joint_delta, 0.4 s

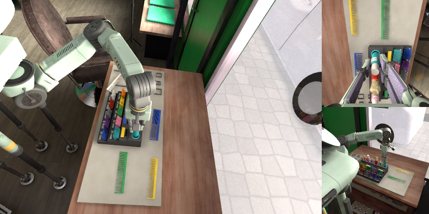R joints -44 115 74 100 62 100 27, 673 -99 166, 0 0 -100, -100 -1 0, 23. Torso joints 608. Base. Camera 683 -438 798, 11 57 -81, 99 4 16

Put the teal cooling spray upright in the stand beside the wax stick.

R499495505507505494498494 B500500500
